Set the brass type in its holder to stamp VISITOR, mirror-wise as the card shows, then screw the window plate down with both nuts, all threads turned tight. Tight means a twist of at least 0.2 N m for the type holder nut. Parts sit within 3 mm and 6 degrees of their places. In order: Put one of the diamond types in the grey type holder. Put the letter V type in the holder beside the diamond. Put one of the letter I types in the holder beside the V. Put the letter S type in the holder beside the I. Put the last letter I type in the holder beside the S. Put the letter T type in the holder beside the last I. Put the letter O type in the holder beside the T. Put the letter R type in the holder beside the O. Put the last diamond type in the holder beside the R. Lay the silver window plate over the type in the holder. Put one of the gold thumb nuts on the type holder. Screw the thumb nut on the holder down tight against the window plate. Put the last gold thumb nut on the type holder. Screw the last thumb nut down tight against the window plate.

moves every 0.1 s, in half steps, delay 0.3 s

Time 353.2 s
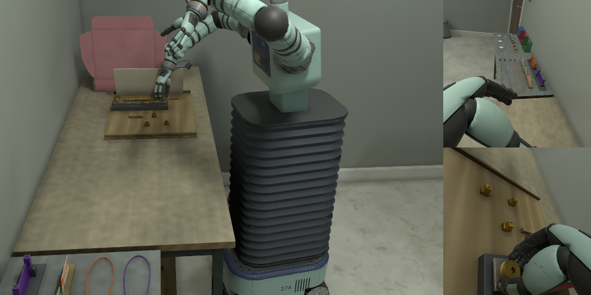C527 R440700751500600501450501413021t513522605i518557605m503555606e499630820 L461601610422563495475476594081t513510603i518411604m503411605e534578578

R503500501500558500500t500509498i500498499m500496499
R504498500502576499500t501511498i500497499
R503498498500586500500t501508499m500495499
R500496500498594501500i499496499
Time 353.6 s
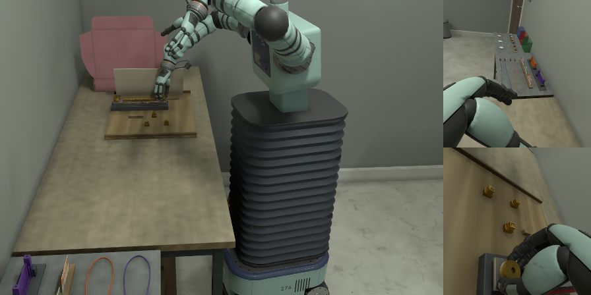C527 R440700751500600500446500416021t513521604i518555606m503555605e499630820 L461601610422563495475476594081t513510603i518411604m503411605e535578578

R498496501499596503500t501508498m501494498
R500498500501596502500
R500498500500596500500
R501498502500596500500t500507498
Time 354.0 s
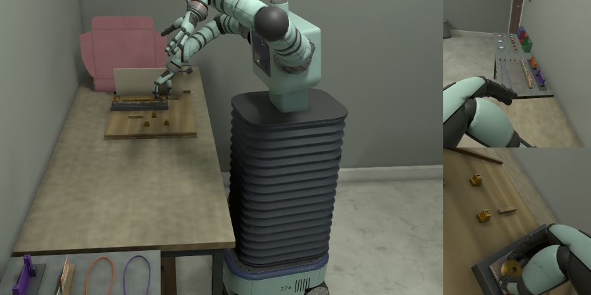C527 R440700751501600500410501455018t513524604i518555605m503555606e502639820 L461601610422563495475476594081t513510603i518411604m503411605e535578578

R501496502501584502500t500508498
R503496501503566501500
R503496501502544499500t500508498i500497499m500496499
R503496501500520500500i500496499
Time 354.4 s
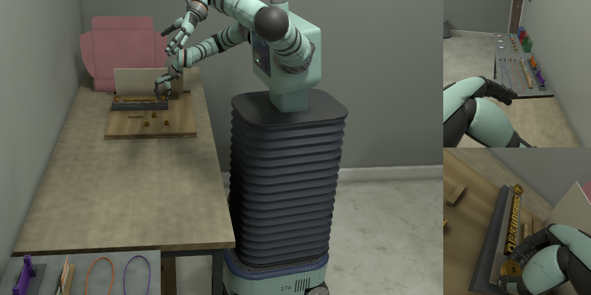C527 R440700751500600499404500528018t514524605i518555605m504554606e498658809 L461601610422563495475476594081t513510603i518411604m503411605e534578578

Ri500497499
Rt500506499
hold
Rt500503499i500499499m500498499
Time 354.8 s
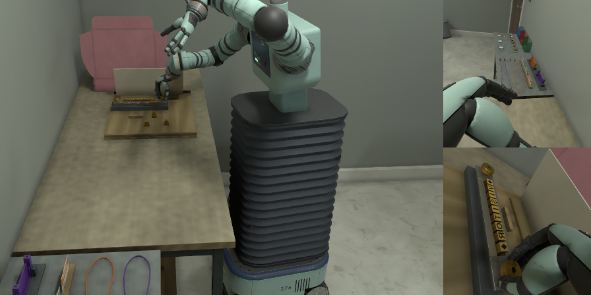C527 R439700751500600499425500566019t514523604i518555605m504555606e495668800 L461601610422563495475476594081t513510603i518411604m503411605e535578578

Rt500501500i500500501m500499500
R503494501t500499500i500501500m500501500
Rt500498500i500502500m500502500
R503494501500486500500t500498500i500502500m500503500
R503494501500462500500t500497500i500503500m500503500
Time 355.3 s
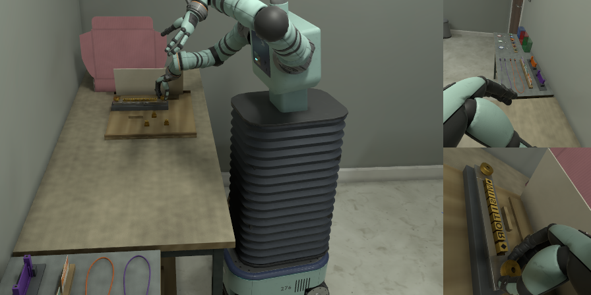C527 R440700751500600500425500566020t514522605i518556605m504555606e495668800 L461601610422563495475476594081t513510603i518411604m503411605e535578578

R503494501500436500500i500502500
R502496499500412500500t500499500i500501500m500502500
R502496499500398500500m500501499
R503496501500394500500t499500500
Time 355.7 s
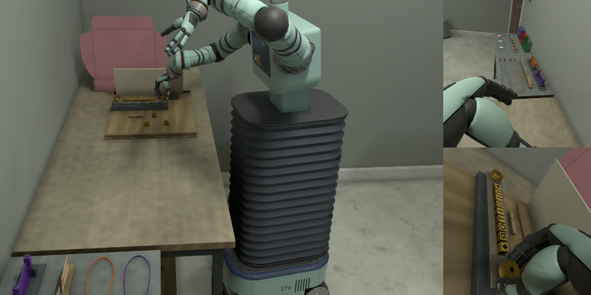C527 R440700751500600500413500550026t514520605i518558605m504558606e496665804 L461601610422563495475476594081t513510603i518411604m503411605e535578578

R504496500498392501500
R503496498497394499500
R500496500497406499500t500506500i500495500m500495500
R498496501498426501500
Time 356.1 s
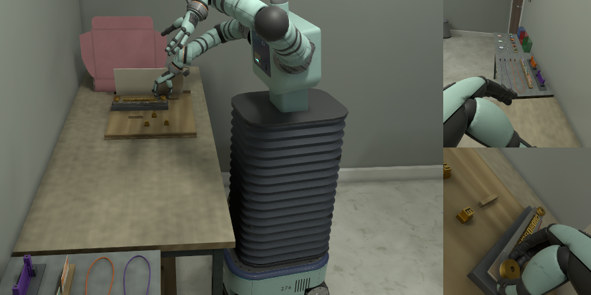C527 R440700751501600501401501485027t513519605i518559605m504560605e502646818 L461601610422563495475476594081t513510603i518411604m503411605e535578578

R498496501497450502500t500506500i500495500m500495500
R500498500498476501500t500501500m500495500
R502498499500506500500t499505498m500500499
R503500501499534498500t499510497i499495498m500499499
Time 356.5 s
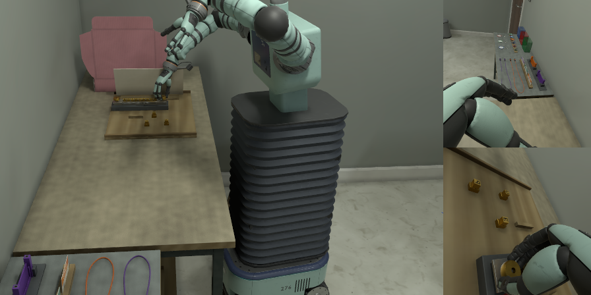C527 R440700751500600501437500422020t513523605i518556606m504556605e499630821 L461601610422563495475476594081t513510603i518411604m503411605e534578578

R504500500499560498500t499509497
R502500499502582499500t500508498
R500498500500598500500m500497499
R498498501499606503500
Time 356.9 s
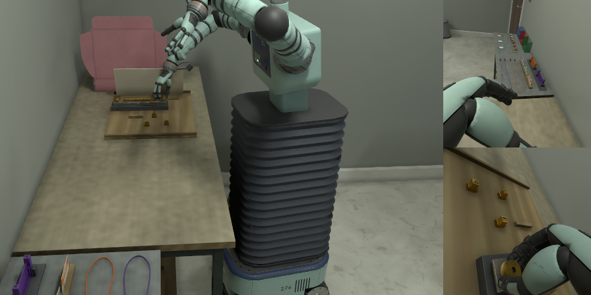C527 R440700751500600500429500430019t513524604i518555605m504556605e499629821 L461601610422563495475476594081t513510603i518411604m503411605e535578578

R498498501501608502500
R499498503501608502500
R501498502501600502500
R501496502503580501500
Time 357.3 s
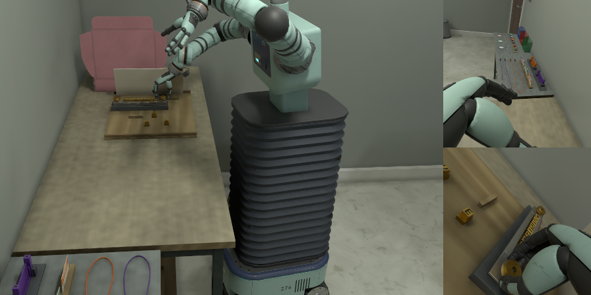C527 R440700751500600499400500497019t513524604i518555605m504556605e501645818 L461601609422563495475476594081t513510603i518411604m503411605e535578578

R501496502503554501500t500505499i500497499m500498499
R502496503503526501500t500501500i500499500m500499500
R502494503t500499500i500501500m500501500
Rt500499500i500502500m500502500
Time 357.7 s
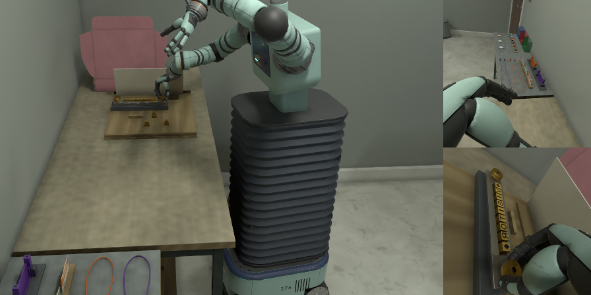C527 R439700751500600499420500560019t513524604i518555605m504556605e496664803 L461601609422563495475476594081t513510603i518411604m503411605e534578578

R503494501500492500500t500498500i500502500m500503500
R503494501500468500500i500502500
R503494501500442500500
R503496501500416500500t500499500
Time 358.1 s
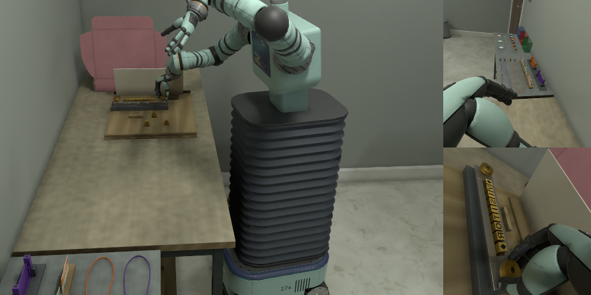C527 R440700751500600500424500565022t513522605i518557605m504557605e495668800 L461601610422563495475476594081t513510603i518411604m503411605e535578578

R503496501498398501500
R503496501498392501500t500499500
R504496500500392500500t500499500i500501500
R503496498499394498500
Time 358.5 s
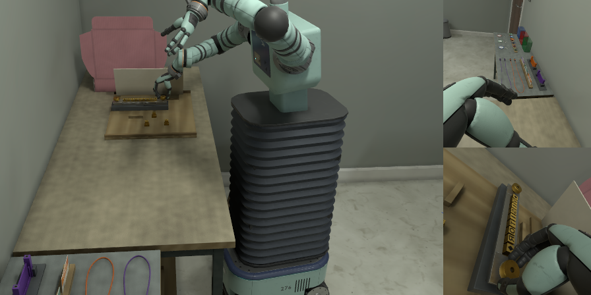C527 R440700751500600501402500520025t513521605i518558605m504559605e498657810 L461601610422563495475476594081t513510603i518411604m503411605e535578578

R502496499497404499500t500505500i500497500m500496500
R498496501497422502500i500496500m500495500
R498496501497444502500t500505500i500495500m500495500
R500498500498472501500t500500499i500495500m500495500
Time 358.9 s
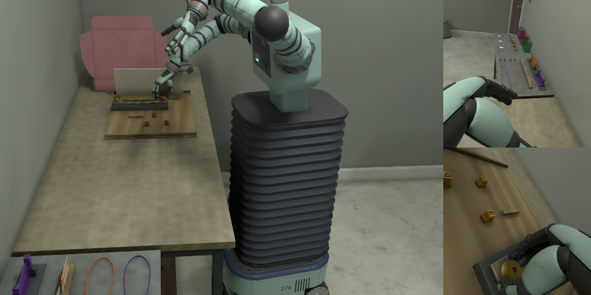C527 R441700751501600501418501443026t513520605i518559605m504559605e501636821 L461601610422563495475476594081t513510603i518411604m503411605e535578578

R501500502500498500500t499500500i500495500m500500499
R503500501501528497500t499505499i499499500m500499500
R504500500501554497500t499510498i499497499m500498499
R503500501500578500500t501511497i499496498m500497499
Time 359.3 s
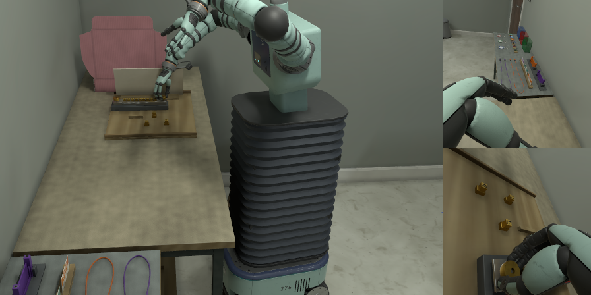C527 R440700751499600500442499419020t514522605i518555605m504555606e498628821 L461601610422563495475476594081t513510603i518411604m503411605e534578578

R500498500501596502500t502509498m500496498
R498498501501606502500i500495498m500495498e503602475
R498498501499608503500
R501498502501608502500t500508498m500496499
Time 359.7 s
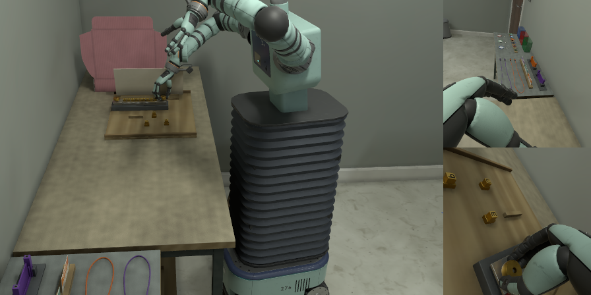C527 R440700751501600500411501454018t513524604i518555605m503556605e501633821 L461601610422563495475476594081t513510603i518411604m503411605e535578578

R501496502501602502500
R501496502501584502500
R501496502503560501500t499506498i499496499m500498499
R501496502503532501500t500502500i500499500m500499500
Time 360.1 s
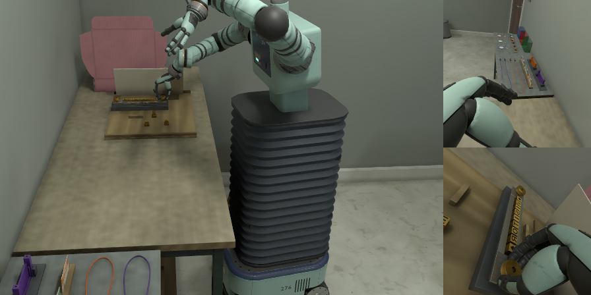C527 R440700751500600499406500533018t514524605i518555605m503555605e499655812 L461601609422563495475476594081t513510603i518411604m503411605e534578578

R504494502t501500500i500501500m500501500
Rt501499500i500502500m500501500
R503494501500494500500t500498500i500502500m500502500
R503494501500472500500t500498500i500502500m500503500
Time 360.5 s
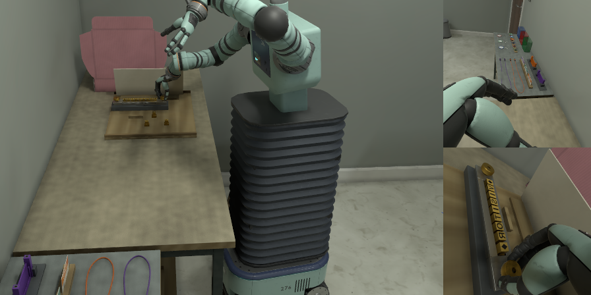C527 R439700751500600500425500566020t513523605i518555605m503556605e495668800 L461601610422563495475476594081t513510603i518411604m503411605e535578578

R503494501500448500500t500498500i500502500
R503496501500422500500t500498500
R503496501500402500500t499498500
R502496499500392500500t499499500
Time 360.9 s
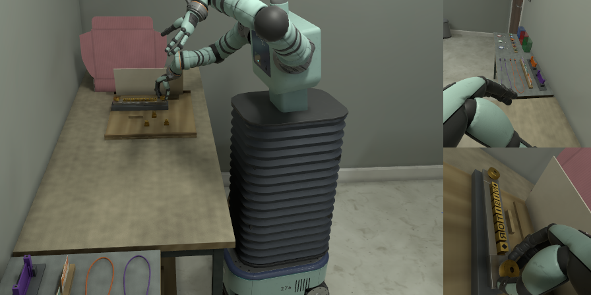C527 R440700751500600500416500554024t514521605i518558605m503558605e496665802 L461601610422563495475476594081t513510603i518411604m503411605e535578578

R502496499500392500500e514394550
R502496499497394499500t499500500
R502496499497398499500t499504500i499498500m500497500
R501496502498416501500t499506500i499495500m500494500
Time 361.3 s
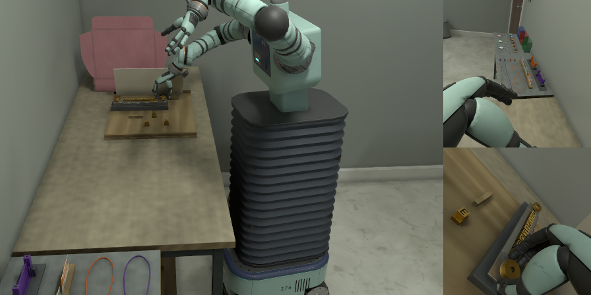C527 R440700751500600501400501494027t514519605i518559605m503559605e501648817 L461601610422563495475476594081t513510603i518411604m503411605e535578578

R499496503497440502500t500506500i500495500
R500496500498468501500t500505500i500495500m500499500
R502498499500488500500t500504499i500498499m501499499
Rt499508498i500496499m501498499
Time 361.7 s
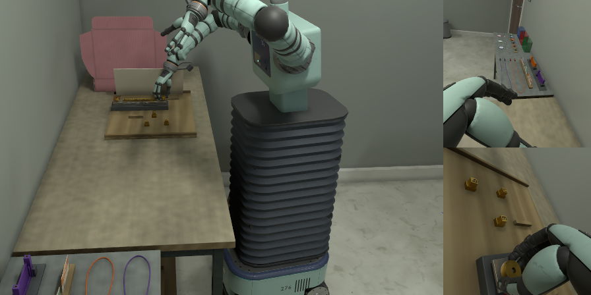C527 R440700751500600501435501424021t513523605i517556605m503556606e499629821 L461601610422563495475476594081t513510603i518411604m503411605e534578578

hold
Rt499507498m500497499
hold
R500498500500504500500
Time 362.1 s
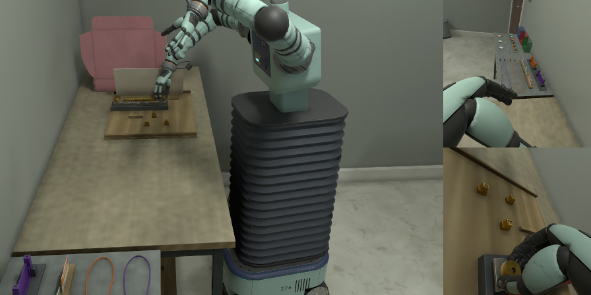C527 R440700751500600500442500418019t514524605i518555605m504555605e498627820 L461601610422563495475476594081t513510603i518411604m503411605e535578578

R502498499500524500500
R503500498500550500500e514528503
R502500499500576500500t499508498e527570502
R500500500500598500500t501508498
R499498503501608502500
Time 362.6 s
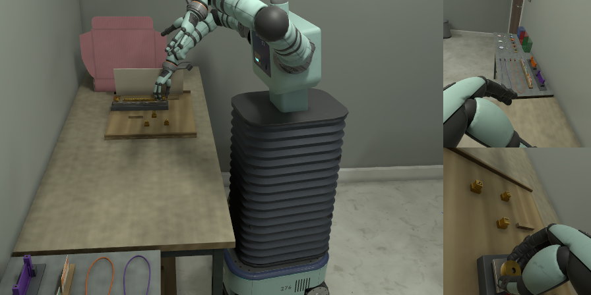C527 R440700751500600500432500427019t513524605i518554605m503555605e498627820 L461601610422563495475476594081t513510603i518411604m503411605e534578578

R499498503501608502500i499497499m500496499
R499498503501608502500
R501498502501604502500
R501496502501586502500
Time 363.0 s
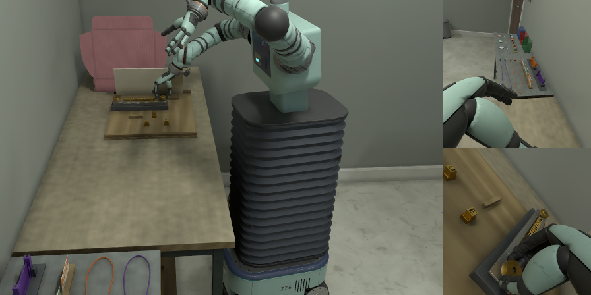C527 R440700751501600500400501491018t513524604i518555605m503556605e502645818 L461601610422563495475476594081t513510603i518411604m503411605e535578578

R501496502503562501500t499506498i500497499m500498499
R502496503503534501500t500502500i500499500m500499500e494542457
Rt500499500i500501500m500501500
R504494502i500502500m500501500
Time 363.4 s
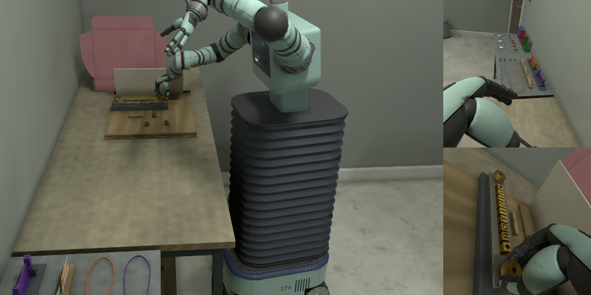C527 R440700751500600499419501558018t513524604i518555605m503556605e497665804 L461601609422563495475476594081t513510603i518411604m503411605e534578578

R504494502500498500500t500498500i500502500m500502500
R501494502500478500500t500498500i500502500m500503500
R500494500500454500500t500497500i500503500
R503496501500432500500i500502500
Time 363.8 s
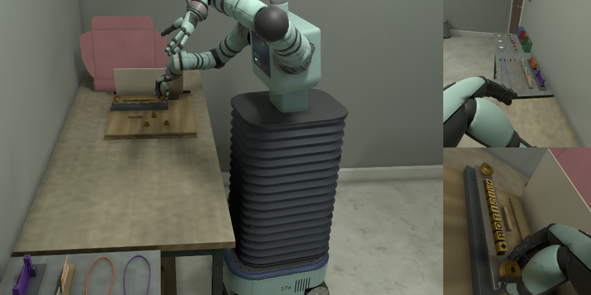C527 R440700751500600500424500565022t513522605i518557605m503557606e496670799 L461601610422563495475476594081t513510603i518411604m503411605e535578578

R503496501500414500500
R502496499500406500500
R504496500498404501500e522406555
R504496500498404501500t499500500
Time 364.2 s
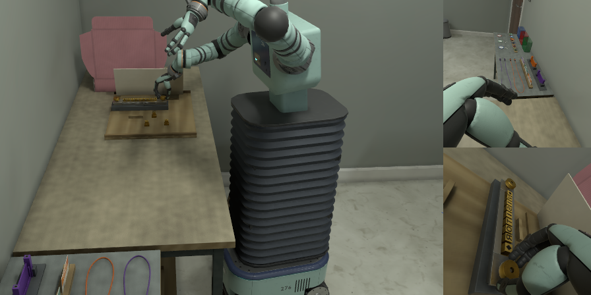C527 R440700751500600500405500531027t513520605i518560606m503560606e498662808 L461601610422563495475476594081t513510603i518411604m503411605e535578578

R503496501500404500500
R502498499499406498500
R500496500497412499500t500503500i500497500m500497500
R499494503498426501500t500506500i500494500m500494500
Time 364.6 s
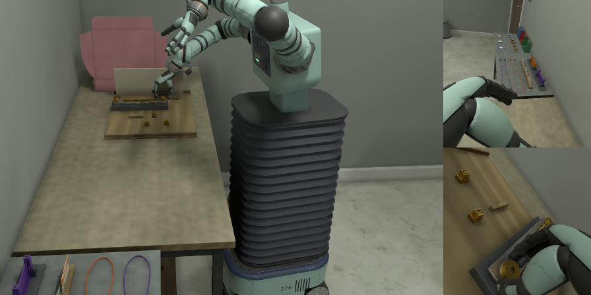C527 R440700751500600501409501459028t513519605i518560606m503560606e503642820 L461601610422563495475476594081t513510603i518411604m503411605e535578578

R501496502498442501500
R502498499497466499500t500505500i500494500m500494500
R502500499498490501500t500502499i500498499m500498499
R502500499500518500500t500507498i499496499m500498499
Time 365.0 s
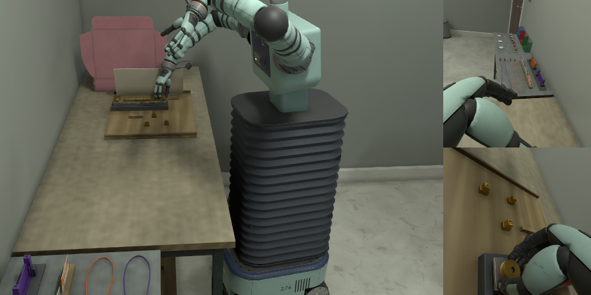C527 R440700752500600501449501414021t513522605i518556606m503556606e498629820 L461601610422563495475476594081t513510603i518411604m503411605e534578578

R503500501502542499500t500511497i499495498m500498498e507498503
R503500498500562500500e520524506
R503500498500578500500t500509498m501496499
R500498500500588500500e523574495
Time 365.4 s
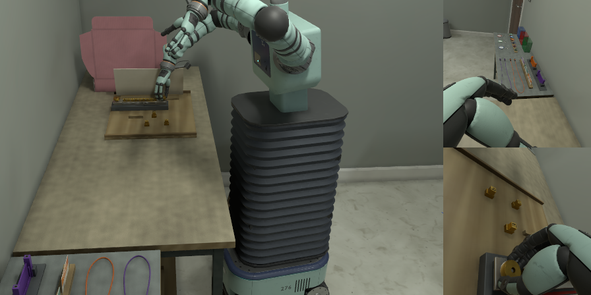C527 R440700751500600500448500415019t513523605i518555606m503555606e498629820 L461601610422563495475476594081t513510603i518411604m503411605e535578578

R498498501499592503500
R499498503499596503500
R499498503501596502500
R501498502502596499500
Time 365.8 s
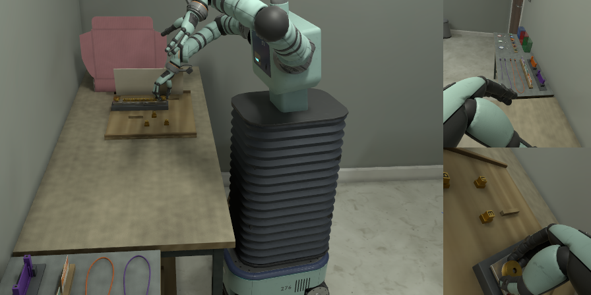C527 R440700751501600500409501459018t512524604i518554605m504555606e502638821 L461601610422563495475476594081t513510603i518411604m503411605e535578578

R501498502500594500500
R501498502501582502500
R502496503503564501500
R502498503503538501500
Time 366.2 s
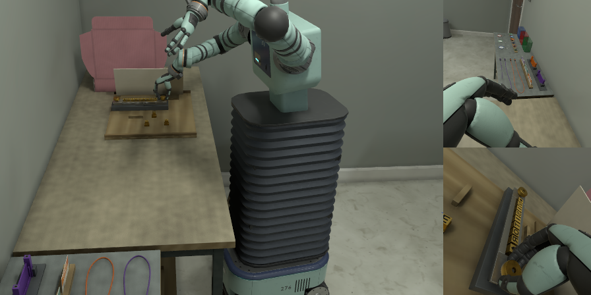C527 R440700751500600499405501531018t513524605i518554605m504555606e500657811 L461601609422563495475476594081t513510603i518411604m503411605e534578578

R504498502503514501500
hold
hold
R504496502500500500500t500507498
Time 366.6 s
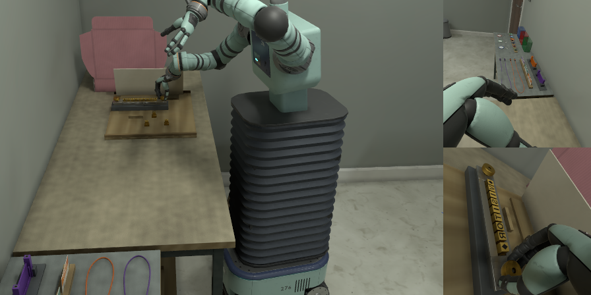C527 R439700751499600500424500565018t513524605i518554605m504555606e498671798 L461601609422563495475476594081t513510603i518411604m503411605e535578578

Rt500503499i500498499m500498499
R504494502t500499500i500501500m500501500
R504492502500496500500t500499500i500501500
R503492501500476500500t500498500i500502500m500502500
R503494501500452500500t500498500i500502500m500502500
R503496501500428500500t500497500i500503500m500504500
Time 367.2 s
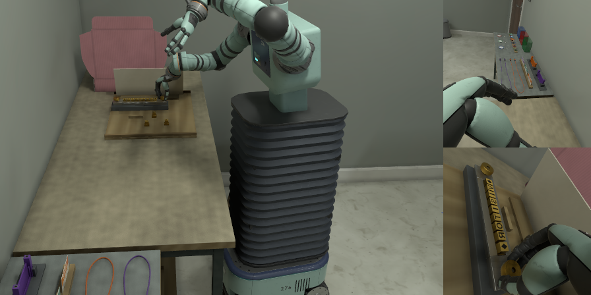C527 R440700751500600500425500566020t514523605i518555605m504556606e498672797 L461601610422563495475476594081t513510603i518411604m503411605e535578578

R501498502500408500500m500503500
R503496501500400500500i500501500
R502494499500398500500t499499500
R502496499497398499500m500500499
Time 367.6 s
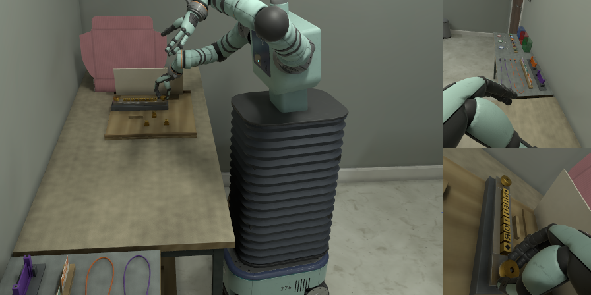C527 R440700751500600500411500545024t514521605i518558605m504558606e499662808 L461601610422563495475476594081t513510603i518411604m503411605e535578578

R502496499497402499500t499504500i500497500m500496499
R502496499498418501500t500506500i500495500m500494500
R500496500498440501500i500495500
R499498503498468501500t500505500i500495500m500495500
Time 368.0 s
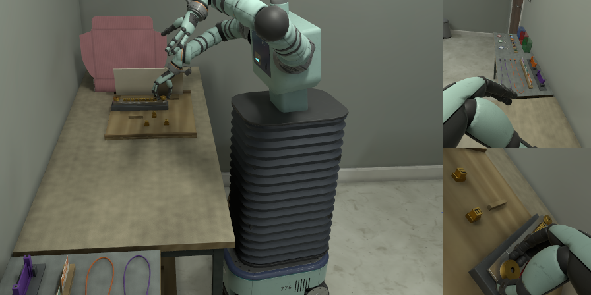C527 R440700751501600501407501462028t513519605i518559605m504560606e503642820 L461601610422563495475476594081t513510603i518411604m503411605e535578578

R501500502498494501500t499500500i500495500m500500499
R502500499500522500500t499504499i499498499m500498499
R502500499500546500500t499509497i499496498m500497498
R503500501500572500500t501511497i499496498m500496499
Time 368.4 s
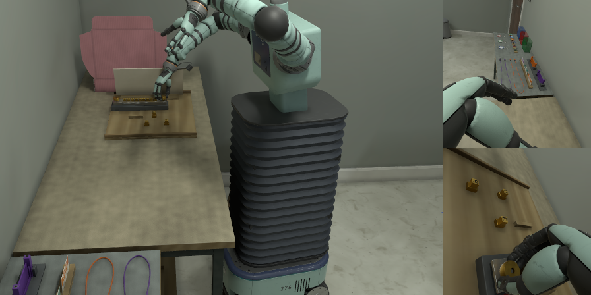C527 R440700751500600500434500425020t514523605i518555606m504555606e500631821 L461601610422563495475476594081t513510603i518411604m503411605e534578578

R501498502500592500500t501509498
R499498503500600500500i500495499
R500498500501602502500
R501498502501600502500
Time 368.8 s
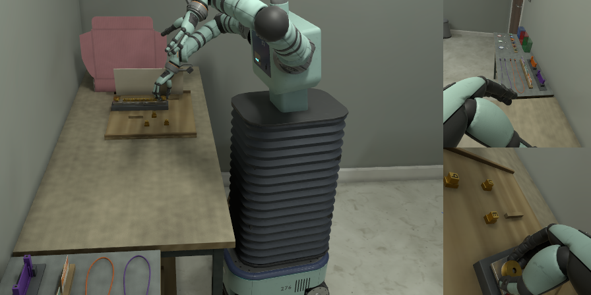C527 R440701751500600500413501451018t513524604i518554605m504556605e502638821 L461601610422563495475476594081t513510603i518411604m503411605e535578578

R499496503501596502500
R501496502501582502500t504509498i499494498
R502496499501560502500
R501496497502532499500t508509498
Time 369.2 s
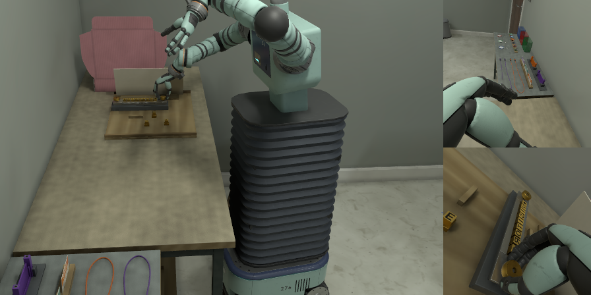C527 R440701751500600500403500525019t511524605i519555605m504555606e500657811 L461601609422563495475476594081t513510603i518411604m503411605e534578578

R502496499502510499500
Rt506508498i499495499m500497499
Rt503507498i499496499
Rt502505499i499497499
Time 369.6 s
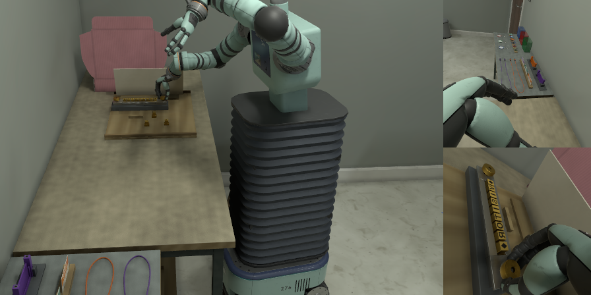C527 R440700751500600500424500565019t511523605i518554605m504555606e497671799 L461601610422563495475476594081t513510603i518411604m503411605e534578578

R503496501500502500500t500502500i500499500m500499500
Rt499499500i500500499m500501500
R503494501t500499500i500501500
R503494501500496500500t500498500i500502500m500502500
R503496501500474500500t500498500i500502500m500503500
